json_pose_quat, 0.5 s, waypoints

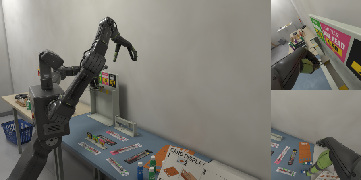R 440 -118 651, 0 0 -100, 100 0 0, 96, tips 15 -12 123, 21 106 124, 4 106 125, -13 107 122, -28 104 102. L 520 633 309, 25 5 -97, 16 -99 -1, 0, tips 15 -42 125, 21 -52 126, 4 -49 125, -13 -47 122, -28 -49 110. Base. Camera -167 -1473 863, 43 86 -26, 89 -45 -1
{"right": {"position": [0.440, -0.118, 0.651], "rotation": [0.001, -0.708, -0.707, 0.001], "gripper": 0.096, "thumb": [0.015, -0.012, 0.123], "index": [0.021, 0.106, 0.124], "middle": [0.004, 0.106, 0.125], "ring": [-0.013, 0.107, 0.122], "little": [-0.028, 0.104, 0.102]}, "left": {"position": [0.520, 0.633, 0.309], "rotation": [0.016, -0.989, -0.079, -0.127], "gripper": 0.000, "thumb": [0.015, -0.042, 0.125], "index": [0.021, -0.052, 0.126], "middle": [0.004, -0.049, 0.125], "ring": [-0.013, -0.047, 0.122], "little": [-0.028, -0.049, 0.110]}, "base": [0.000, 0.000, 0.000]}

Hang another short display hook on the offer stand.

{"right": {"rotation": [0.002, -0.708, -0.707, 0.001]}, "left": {"position": [0.520, 0.633, 0.294], "rotation": [0.016, -0.989, -0.080, -0.126], "thumb": [0.016, -0.048, 0.123], "index": [0.021, -0.047, 0.124]}}
